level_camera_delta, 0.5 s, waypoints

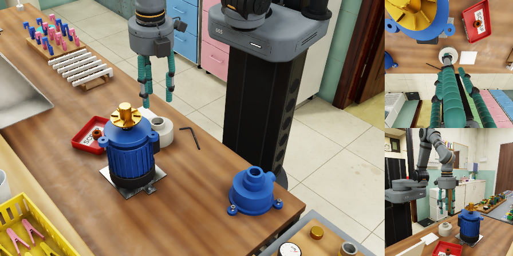R -87 584 823, 0 100 -1, -100 0 6, 54. Base. Camera 732, 1 64 77, 100 -1 0

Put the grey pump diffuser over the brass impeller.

R501583509500508500500 B500500500
